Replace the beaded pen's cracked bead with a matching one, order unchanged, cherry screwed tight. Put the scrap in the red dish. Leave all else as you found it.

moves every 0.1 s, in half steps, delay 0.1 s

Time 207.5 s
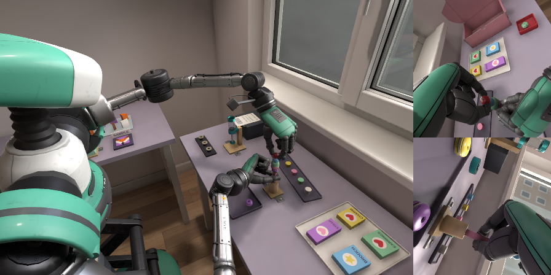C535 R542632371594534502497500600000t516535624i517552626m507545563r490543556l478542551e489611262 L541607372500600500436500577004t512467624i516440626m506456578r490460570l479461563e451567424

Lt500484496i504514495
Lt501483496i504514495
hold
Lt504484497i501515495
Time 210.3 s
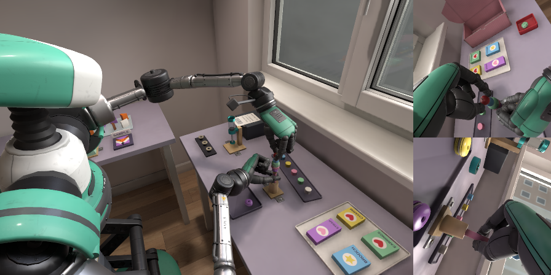C535 R542632371594534502497500600000t516535624i517552626m507545563r490543556l478542551e489611262 L541607372500600500436500577000t502462624i527444625m506456579r490460570l479461563e451567424

Lt503506500i497494500
Lt509508500i491493500
Lt513507500i488494500
Lt511502500i491498500
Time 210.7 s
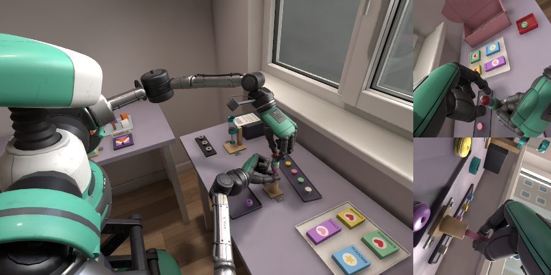C535 R542632371594534503497500600000t515535624i517552626m507545563r490543556l478542551e489611262 L541607372500600500436500577005t505467624i524438625m506456579r490460570l479461563e451567424

Lt506495499i496505499
Lt503488497i501513497
Lt502485496i502515496
Lt498486496i502514496
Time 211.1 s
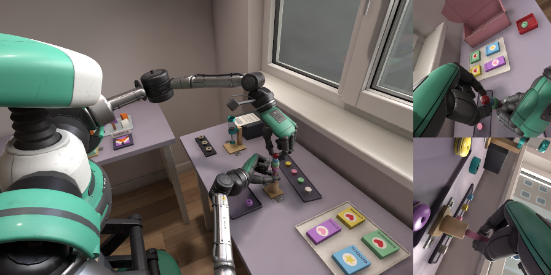C535 R542632371594534502497500600000t515535624i517552626m507545563r490543556l478542551e489611262 L541607372500600500436500577005t515467624i516439625m506456579r490460570l479461563e451567424

hold
Lt498486496i503514496
Lt500485496
Lt500484496i504514495
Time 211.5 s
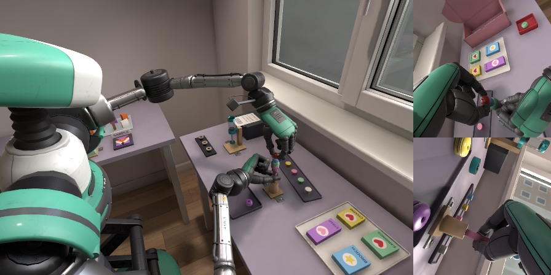C535 R542632371594534502497500600000t515535624i517552626m507545563r490543556l478542551e489611262 L541607372500600500436500577004t511467624i517440625m506456579r490460570l479461563e451567424

Lt501483496i503514495
Lt502483497i502515495
hold
Lt505485497i499514495
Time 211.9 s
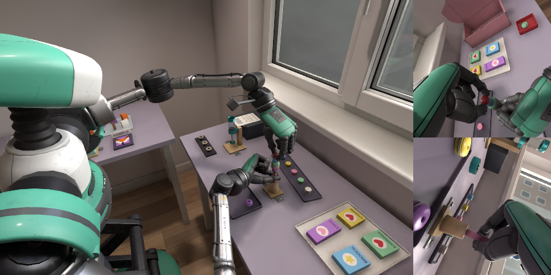C535 R542632371594534502497500600000t515535624i517552626m507545563r490543556l478542551e489611262 L541607372500600500436500577000t505463624i523442625m506456579r490460570l479461563e451567424

Lt498499500i503502500
Lt496502500i505499500
Li504498500
Lt501505500i500495500
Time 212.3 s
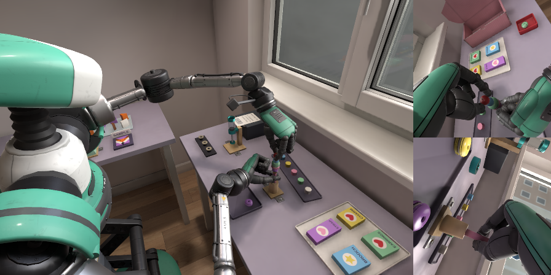C535 R542632371594534503497500600000t515535624i517552626m507545563r490543556l478542551e489611262 L541607372500600500436500577000t501462624i527443625m506456579r490460570l479461563e451567424

Lt508507500i494493500
Lt512507500i489493500
Lt512505500i489496500
Lt508499499i494502499
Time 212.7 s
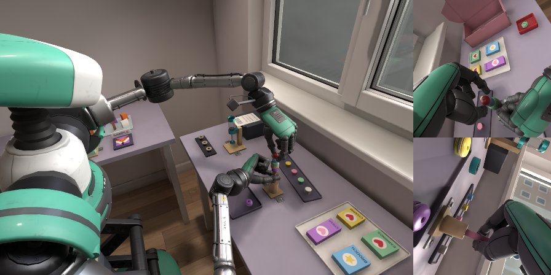C535 R542632371594534503497500600000t515535624i517552626m507545563r490543556l478542551e489611262 L541607372500600500436500577009t510469624i520435625m506456579r490460570l479461563e451567424

Lt504491498i499510498
Lt502485497i502515497
Lt498486497i502514497
Lt498486497i502514496
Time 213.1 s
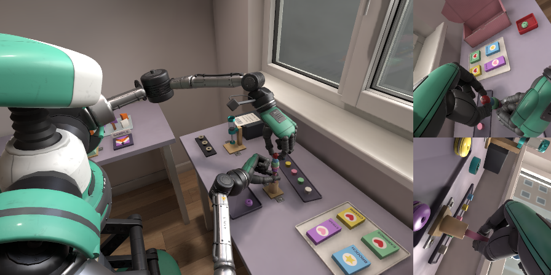C535 R542632371594534502497500600000t515535624i517552626m507545563r490543556l478542551e489611262 L541607372500600500436500577005t515467624i516439625m506456579r490460570l479461563e451567424

Lt498486496
Lt499485496i502514495
Lt500485496i503514495
Lt501484496i504514495
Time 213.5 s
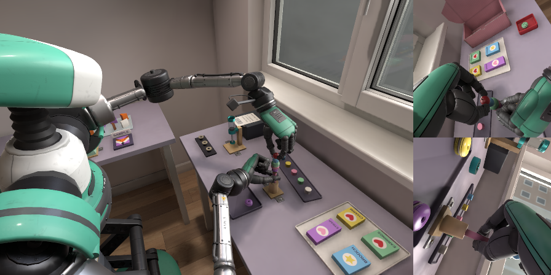C535 R542632371594534502497500600000t515535624i517552626m507545563r490543556l478542551e489611262 L541607372500600500436500577004t510466624i517440625m506456579r490460570l479461563e451567424

Lt502484497
Lt503484497i501515495
hold
Lt498499500i502502500
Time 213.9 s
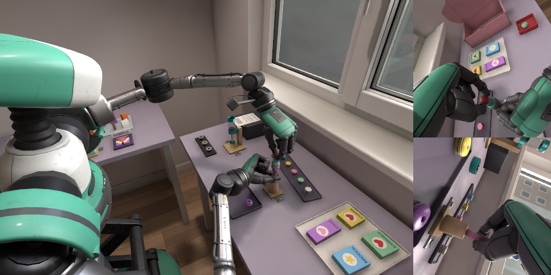C535 R542632371594534502498500600000t516535624i517552626m507545563r490543556l478542551e489611262 L541607372500600500436500577000t504461624i524443625m506456579r490460570l479461563e451567424

Lt497501500i504500500
Lt497503501i505498500
Lt499504500i502497500
Lt505506500i496494500
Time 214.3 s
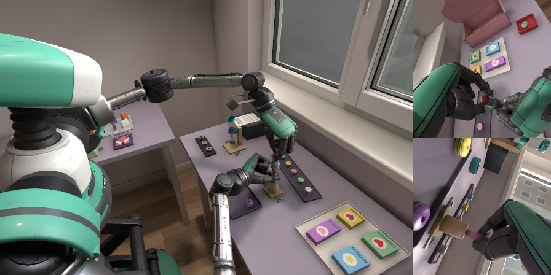C535 R542632371594534503497500600000t515535624i517552626m507545563r490543556l478542551e489611262 L541607372500600500436500577000t501463624i528443625m506456579r490460570l479461563e451567424

Lt511507500i490493500
Lt513506500i488494500
Lt509501500i492499500
Lt505494499i497507499
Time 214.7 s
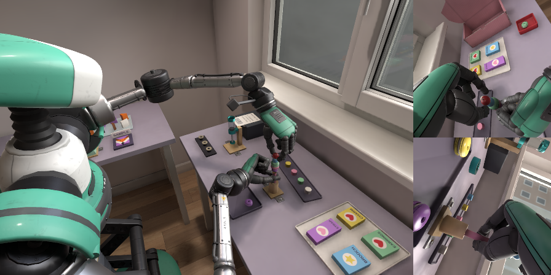C535 R542632371594534503497500600000t515535624i517552626m507545563r490543556l478542551e489611262 L541607372500600500436500577010t513470624i517435625m506456579r490460570l479461563e451567424

Lt502487497i501514497
Lt502485496i502515496
Lt498486496i502514496
Lt498486496
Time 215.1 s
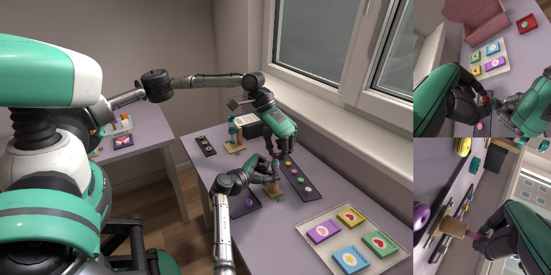C535 R542632371594534502497500600000t515535624i517552626m507545563r490543556l478542551e489611262 L541607372500600500436500577005t515467624i516439625m506456579r490460570l479461563e451567424

Lt498485496i503514495
Lt499485496
Lt500484496i503514495
Li502514495
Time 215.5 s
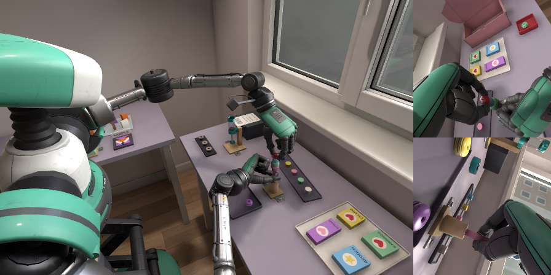C535 R542632371594534502497500600000t515535624i517552626m507545563r490543556l478542551e489611262 L541607372500600500436500577003t509466624i519440625m506456579r490460570l479461563e451567424

Lt502484497i502515496
Lt503484497
hold
Lt497500500i503501499
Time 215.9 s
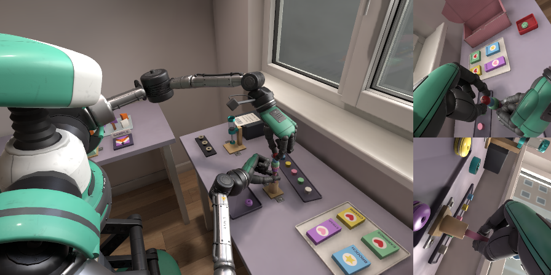C535 R542632371594534502497500600000t516535624i517552626m507545563r490543556l478542551e489611262 L541607372500600500436500577000t505461624i524443626m506456579r490460570l479461563e451567424

Lt496502500i505499499
Lt497503500i504497499
Lt502506500i499495500
Lt508508500i492493500
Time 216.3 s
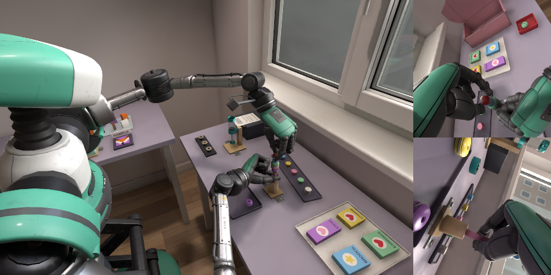C535 R542632371594534503497500600000t515535624i517552626m507545563r490543556l478542551e489611262 L541607372500600500436500577000t501463624i528442625m506456579r490460570l479461563e451567424

Lt512507500i488494500
Lt511503500i490497500
Lt507497499i495504499
Lt503489498i499511498
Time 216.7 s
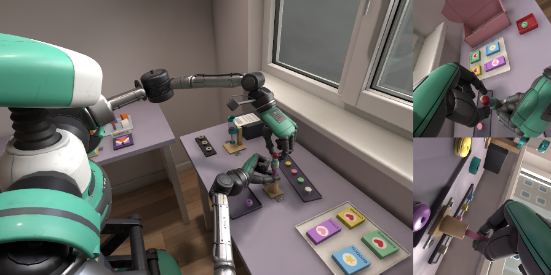C535 R542632371594534503497500600000t515535624i517552626m507545563r490543556l478542551e489611262 L541607372500600500436500577010t512470624i517435625m506456579r490460570l479461563e451567424

Lt502485497i502515497
Lt498486497i502514497
Lt498486496
Lt498486496i503513496
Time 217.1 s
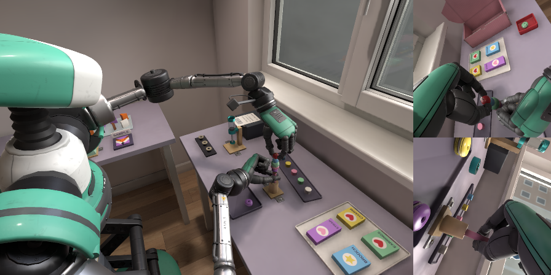C535 R542632371594534502497500600000t515535624i517552626m507545563r490543556l478542551e489611262 L541607372500600500436500577004t514467624i516440625m506456579r490460570l479461563e451567424

Lt499485496i504514495
Lt499484496
Lt500484496i503514495
Lt501483496i502514495
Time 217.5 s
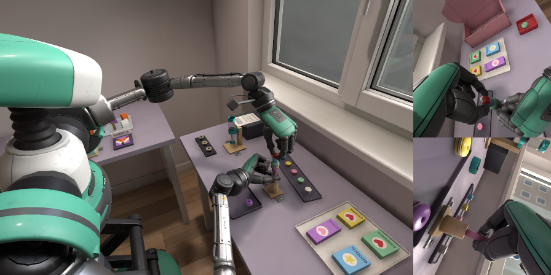C535 R542632371594534502498500600000t515535624i517552626m507545563r490543556l478542551e489611262 L541607372500600500436500577003t509466624i520441625m506456579r490460570l479461563e451567424

Lt502484497i501515495
Lt503484497
Lt497498500i502502500
Lt495501500i504500500
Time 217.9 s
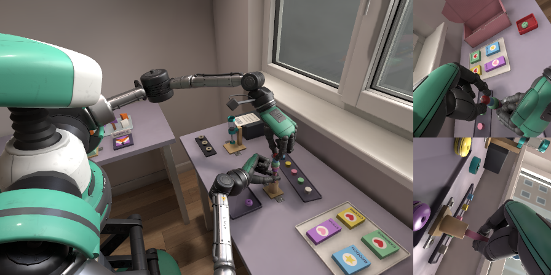C535 R542632371594534502498500600000t516535624i517552626m507545563r490543556l478542551e489611262 L541607372500600500436500577000t505462624i525443625m506456579r490460570l479461563e451567424

Lt495502500i504499500
Lt499504500i500496500
Lt506506500i495493500
Lt512507500i490493500
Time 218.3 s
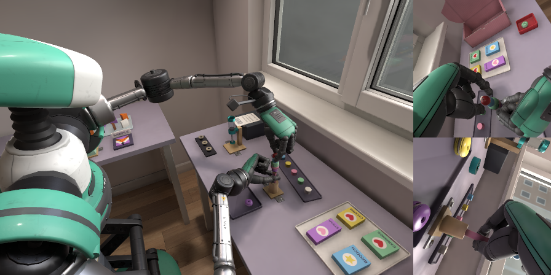C535 R542632371594534502497500600000t515535624i517552626m507545563r490543556l478542551e489611262 L541608372500600500436500577002t501465624i527441626m506456579r490460570l479461563e451567424

Lt513506500i489495500
Lt509500499i493501499
Lt504492498i497509498
Lt502485497i501515497
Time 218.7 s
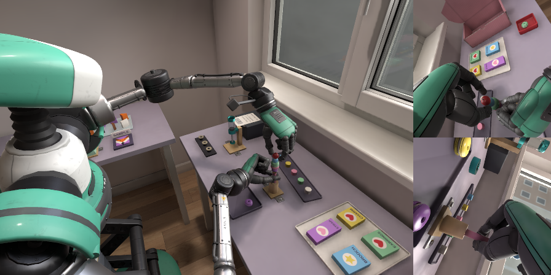C535 R542632371594534502497500600000t515535624i517552626m507545563r490543556l478542551e489611262 L541607372500600500436500577009t515470624i516436625m506456579r490460570l479461563e451567424

Lt498485496i502515496
hold
Lt498486496
Li503514495
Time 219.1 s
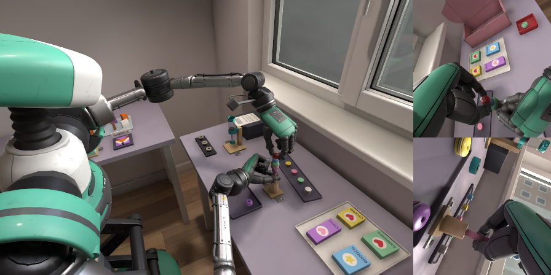C535 R542632371594534502497500600000t515535624i517552626m507545563r490543556l478542551e489611262 L541607372500600500436500577004t513467624i516440625m506456579r490460570l479461563e451567424

Lt498485496i504514495
Lt498484496i504514495
Lt499483496i504515495
Lt500483497i502515496
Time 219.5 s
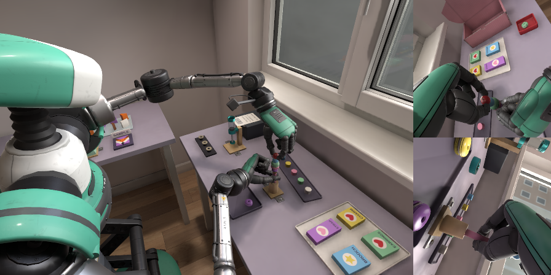C535 R542632371594534502498500600000t516535624i517552626m507545563r490543556l478542551e489611262 L541607372500600500436500577003t511466624i519440625m506456579r490460570l479461563e451567424

Li500515496
Lt504488498i499512496
Lt502492498i500508497
Lt495498499i503503499
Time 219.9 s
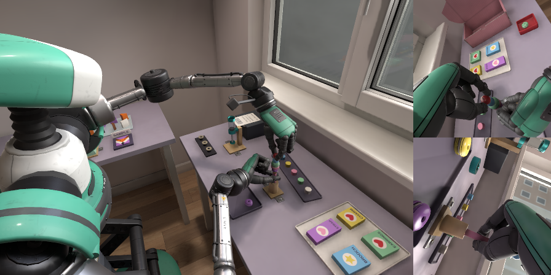C535 R542632371594534502498500600000t516535624i517552626m507545563r490543556l478542551e489611262 L541607372500600500436500577000t508463625i525442626m506456579r490460570l479461563e451567424

Lt492500499i504499499
Lt495502499i502497500
Lt502505500i497493500
Lt509507500i491493500
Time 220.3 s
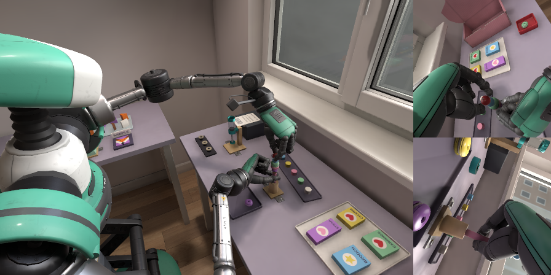C535 R542632371594534502497500600000t515535624i517552626m507545563r490543556l478542551e489611262 L541607372500600500436500577000t501463624i528442625m506456579r490460570l479461563e451567424

Lt511506500i489494500
Lt499499500i501501500
Lt503501500i498500500m500501497r500500498l500500499
Lt505502500i496499500m500501496r500500496l500500497
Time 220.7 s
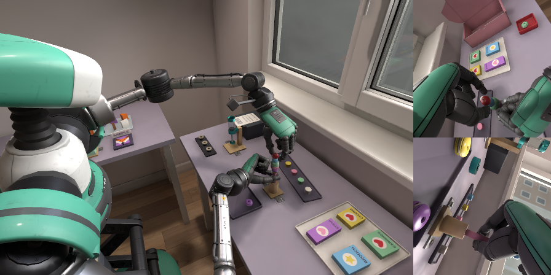C535 R542632371594534502497500600000t515535624i517552626m507545563r490543556l478542551e489611262 L541607372500600500436500577008t508469625i522436625m506456578r490460570l479461563e451567424

Rt501519493i503485494 Lt507502500i494498500
Rt500509497i501493498 L499486498t504506500i497495500
R495500499t500499500i499500500 L498466501t501511500i498490500
R492502498i498501500 L494450510498498497500t501514500i499487500
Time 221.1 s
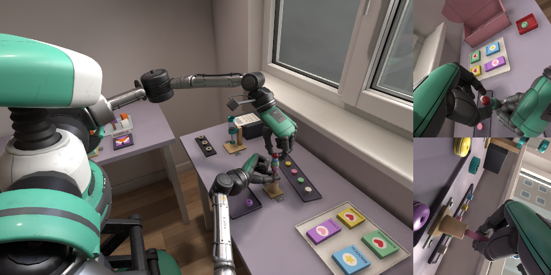C535 R542632371594534503497500600000t516535624i518552626m507545563r490543556l478542551e489611262 L541606372500600500436500577013t515473625i516433625m506456575r490460566l479461560e451566424

Rt500499500i499501500 L485446525493494492500t500511500i499490500
R477496500t500498500i499501500 L476452545485488486500
R451488499t500497500i499502500 L467462562479484480500
R436472498501506509500t500491500i499513499m500499505r500500503l500499501 L464474565478484478500e424516580
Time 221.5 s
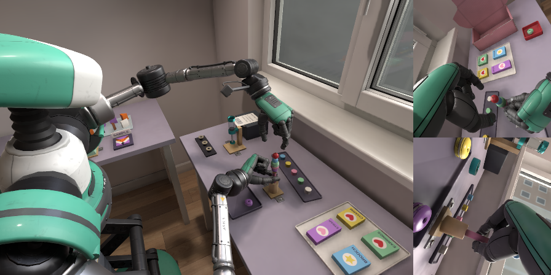C535 R539632371594535503497500600004t515531625i516555627m507545563r490543556l478542551e488612262 L538596378508599493432510573032t515486625i515421625m506457575r490460566l479461560e442566435

R439454499501514525500t500487499i499519498m500498507r500498506l501498505e512490523 L464480561479486480500e423516567
R452446501503520536500t500484500i499521499m500497505r500499504l501499504e520484537 L470482551483486482500
R462448502502520534500t500486500i500516499m500500505r500498505l501499506 L476486545485488486500
R470458501500516528500t500493500m500501505r500499504 L481490535487490489500
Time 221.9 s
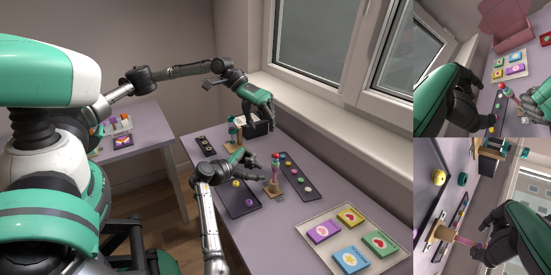C535 R527624370586550494507499600026t515517624i515574625m507542569r490542561l479540555e491610267 L531591389523595481428530563032t515486625i515421625m506457575r490460566l479461560e428569447

R479466501500512523500t500499500r500498503l500499504 L487490529490494492500
R487478498499508514500i500501500r500500502l500500502 L490494518494496494500
Rr500500502
R497496499t500501500
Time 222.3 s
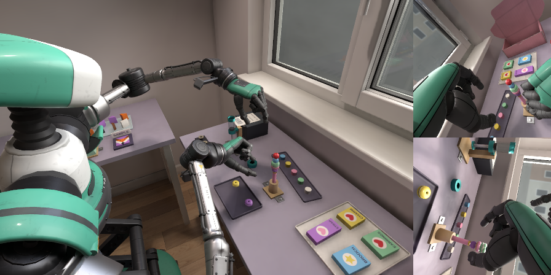C535 R523618370578561488515500599033t515514624i515579625m507544574r490540565l478539559e492609272 L529590394530593477427538557032t515486625i515421625m506457575r490460566l479461560e422571450

hold
hold
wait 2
L500500500
R500500500
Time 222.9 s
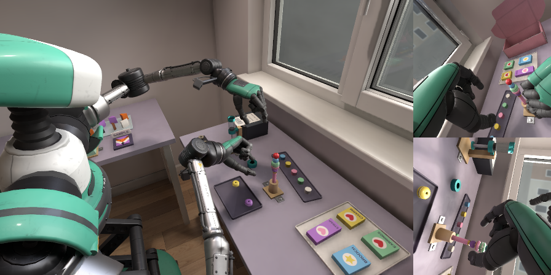C535 R523618370578561488515500599033t515514624i515579625m507544574r490540566l478539559e493609272 L529590394530593477427538558032t515486625i515421625m506457575r490460566l479461560e422571450

L500502500
hold
L500500500
hold
hold
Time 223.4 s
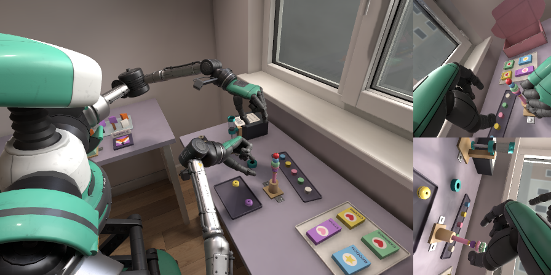C535 R523618370578561488515500599033t515514624i515579625m507544574r490540566l478539559e492609272 L529590394529593477427537558032t515486625i515421625m506457575r490460566l479461560e422571450

hold
hold
hold
hold
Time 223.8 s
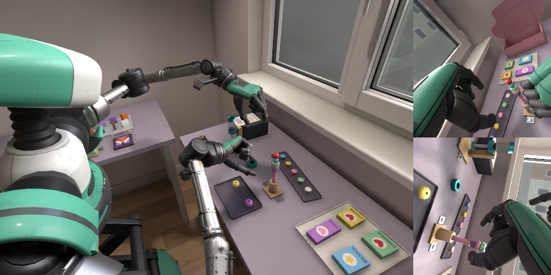C535 R523618370578561488515500599033t515514624i515579625m507544574r490540566l478539559e492609272 L529590394529593477427537558032t515486625i515421625m506457575r490460566l479461560e423571450

hold
hold
hold
hold
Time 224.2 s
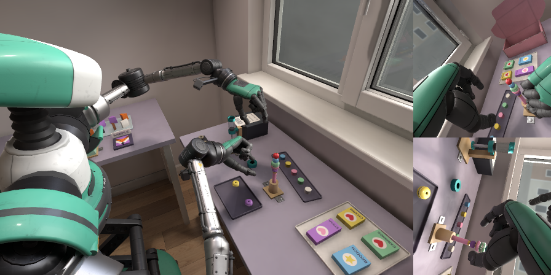C535 R523618370578561488515500599033t515514624i515579625m507544574r490540566l478539559e492609272 L529590394529593477427537558032t515486625i515421625m506457575r490460566l479461560e423571450

done
